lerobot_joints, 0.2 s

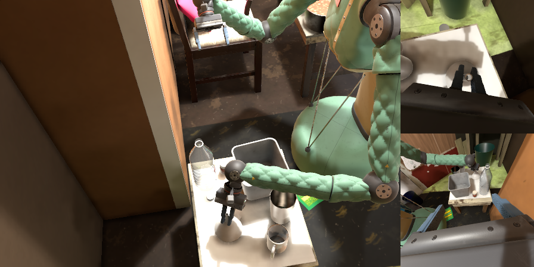R joints 27 18 -12 119 84 -99 137, 648 -69 832, -6 84 -54, 99 12 7, 110. L joints 9 42 -19 100 6 -87 -100, 713 552 474, 30 52 -80, 86 -51 0, 17. Torso joints 491. Camera 754 1245 1866, 0 -64 -77, -99 12 -10
{"right_j1.pos": 26.8, "right_j2.pos": 18.2, "right_j3.pos": -12.4, "right_j4.pos": 119.3, "right_j5.pos": 83.7, "right_j6.pos": -99.1, "right_j7.pos": 137.2, "right_grip.pos": 100, "left_j1.pos": 8.9, "left_j2.pos": 41.9, "left_j3.pos": -18.6, "left_j4.pos": 100.1, "left_j5.pos": 5.9, "left_j6.pos": -86.9, "left_j7.pos": -100.2, "left_grip.pos": 15, "t1.pos": 491.3}

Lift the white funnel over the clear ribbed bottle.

{"right_j1.pos": 26.8, "right_j2.pos": 18.2, "right_j3.pos": -12.4, "right_j4.pos": 119.3, "right_j5.pos": 83.7, "right_j6.pos": -99.1, "right_j7.pos": 137.2, "right_grip.pos": 100, "left_j1.pos": 9.1, "left_j2.pos": 42.7, "left_j3.pos": -18.2, "left_j4.pos": 101.6, "left_j5.pos": 6.8, "left_j6.pos": -88.4, "left_j7.pos": -100.5, "left_grip.pos": 13, "t1.pos": 491.5}
